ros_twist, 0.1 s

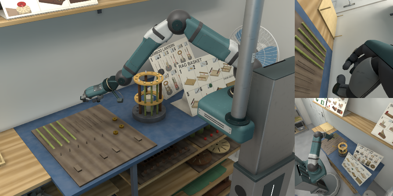R 577 488 1034, 59 4 -81, 25 94 23, 7, tips 18 32 107, 18 63 108, 6 44 74. Base. Camera -671 948 1764, 74 -47 -48, -54 -84 -2

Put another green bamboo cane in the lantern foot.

twist: {linear: {x: 0.006, y: 0.145, z: -0.043}, angular: {x: -0.36, y: -0.41, z: 0.43}}
gripper: {position: 0.006}
thumb: {thumb_x: 0.000, thumb_y: 0.000, thumb_z: 0.000}
index: {index_x: 0.000, index_y: -0.011, index_z: 0.005}
middle: {middle_x: 0.000, middle_y: 0.000, middle_z: 0.000}
cmd_vel: {linear: {x: 0.000, y: 0.000}, angular: {z: 0.00}}
